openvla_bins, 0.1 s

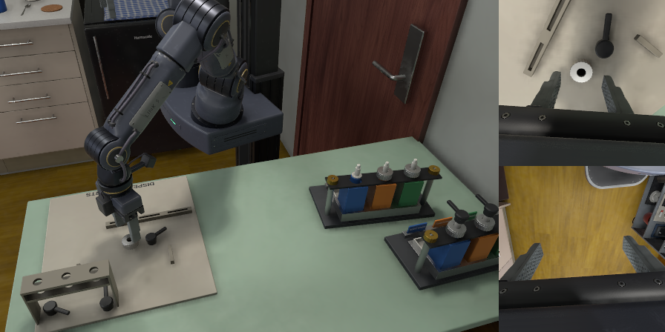R -465 -517 1407, -1 78 62, 47 55 -69, 110. L -276 142 970, 0 79 62, 70 44 -56, 56. Base. Camera 775, 1 -78 -62

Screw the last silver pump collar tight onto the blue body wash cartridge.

128 128 128 128 128 128 255 128 134 133 128 128 128 130 128 128 128
